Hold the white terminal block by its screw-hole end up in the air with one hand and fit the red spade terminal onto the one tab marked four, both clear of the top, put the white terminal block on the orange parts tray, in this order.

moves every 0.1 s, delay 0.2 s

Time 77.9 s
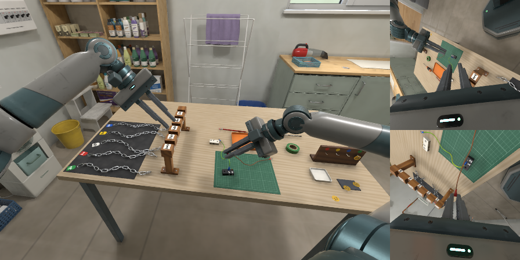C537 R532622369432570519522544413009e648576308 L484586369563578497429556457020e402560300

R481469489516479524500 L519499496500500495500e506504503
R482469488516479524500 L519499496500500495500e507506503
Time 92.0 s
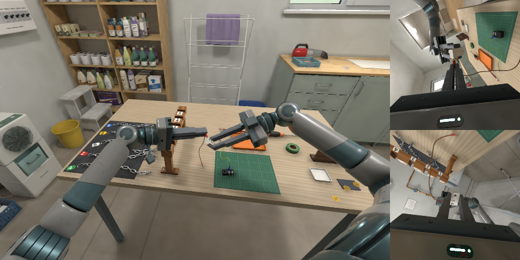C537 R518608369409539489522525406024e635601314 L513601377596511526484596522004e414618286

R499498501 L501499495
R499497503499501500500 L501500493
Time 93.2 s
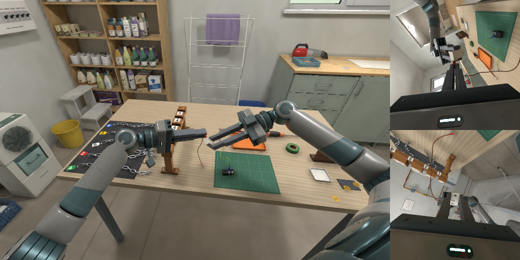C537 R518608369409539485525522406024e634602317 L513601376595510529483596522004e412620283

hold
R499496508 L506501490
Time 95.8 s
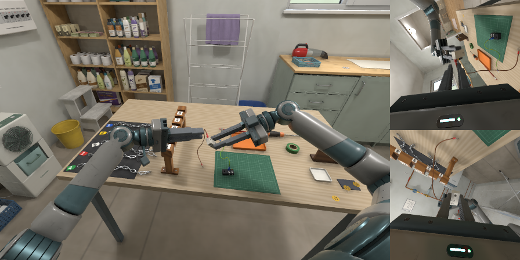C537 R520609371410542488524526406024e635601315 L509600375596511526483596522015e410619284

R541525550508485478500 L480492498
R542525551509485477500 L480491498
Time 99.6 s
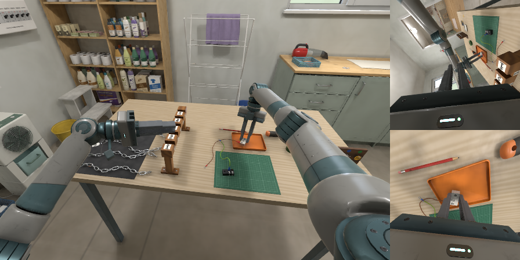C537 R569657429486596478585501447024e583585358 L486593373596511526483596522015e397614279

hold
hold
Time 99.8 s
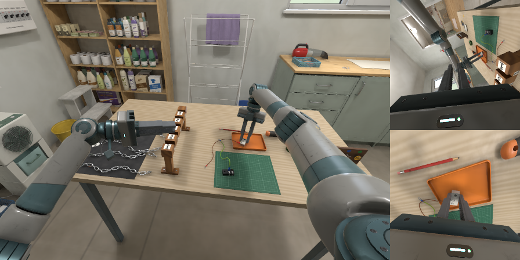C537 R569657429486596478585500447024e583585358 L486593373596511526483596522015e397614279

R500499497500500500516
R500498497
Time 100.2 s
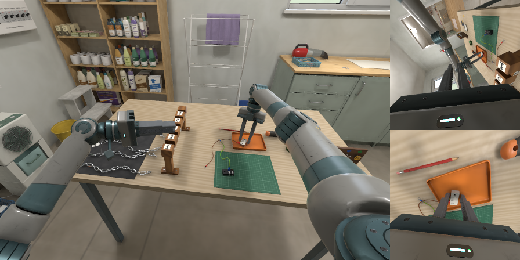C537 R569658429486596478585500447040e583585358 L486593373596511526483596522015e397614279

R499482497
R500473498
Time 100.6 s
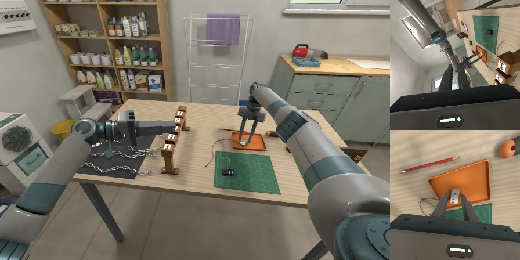C537 R569655429486596478585500447040e584585358 L486593373596511526483596522015e397614279

R503441503
R503441503
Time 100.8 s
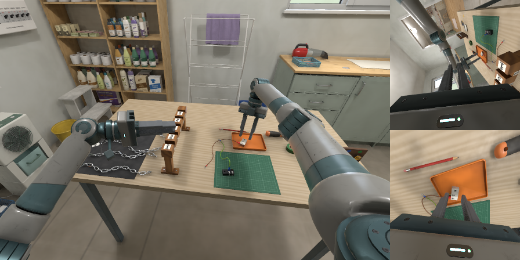C537 R569649429486596478585500447040e585583358 L486593373596511526483596522015e397614279

R504452502
R503465501
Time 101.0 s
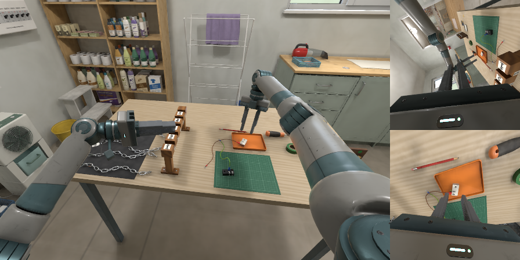C537 R570639430485596478585501447040e585578359 L486593373596511526483596522015e397614279

R501479500
hold
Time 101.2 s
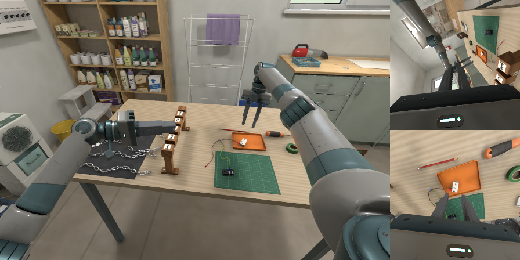C537 R571632431485596478584501447040e584574360 L486593373596511526483596522015e397614279

hold
hold
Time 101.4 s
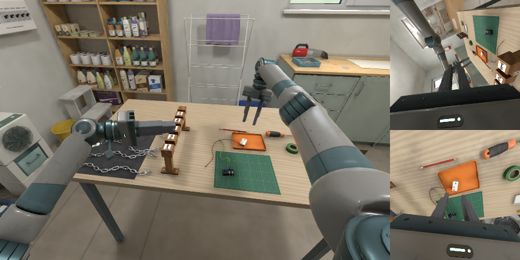C537 R571629432485596478585501447040e583571361 L486593373596511526483596522015e397614279

hold
hold
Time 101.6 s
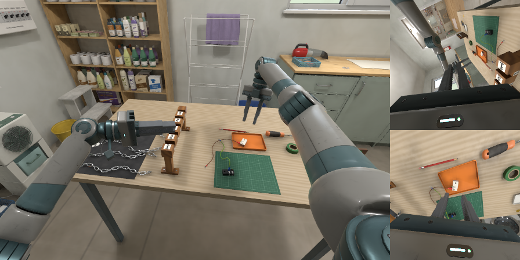C537 R571628432486596478585500447040e583570361 L486593373596511526483596522015e397614279

hold
hold
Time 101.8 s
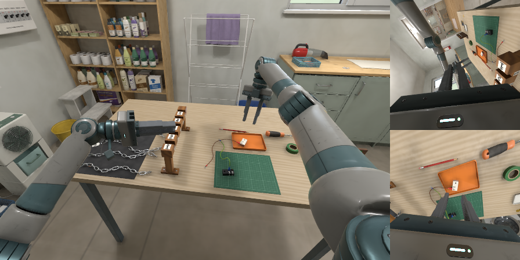C537 R571628432486596478585500447040e583570361 L486593373596511526483596522015e397614279

hold
hold
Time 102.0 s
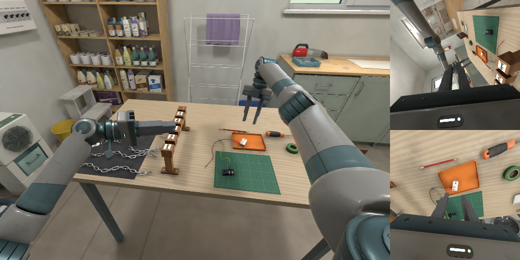C537 R571628432486596478585500447040e583570361 L486593373596511526483596522015e397614279

hold
hold
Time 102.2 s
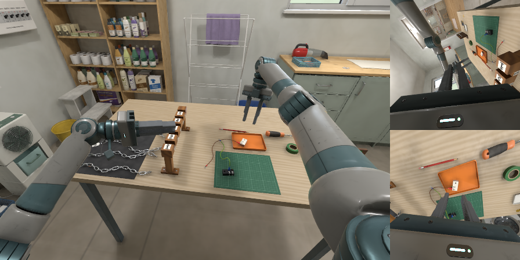C537 R571628432486596478585500447040e583570361 L486593373596511526483596522015e397614279

done
